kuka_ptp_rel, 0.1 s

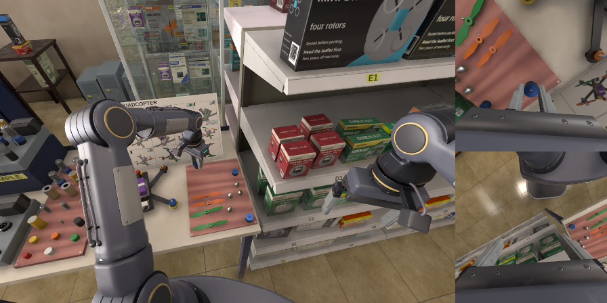R joints -18 -7 3 108 -18 86 23, 307 -205 305, 0 0 -100, 0 100 0, 110. L joints 8 42 6 81 -28 59 -11, 547 265 75, 0 0 -100, 38 93 0, 27. Torso joints 542. Base. Camera 51 18 702, 68 16 -72, 23 -97 0

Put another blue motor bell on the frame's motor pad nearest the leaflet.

L: PTP_REL {A1 2.63, A2 -0.96, A3 -0.03, A4 -0.98, A5 0.52, A6 0.82, A7 -3.47}
L: GRIP(0.3)
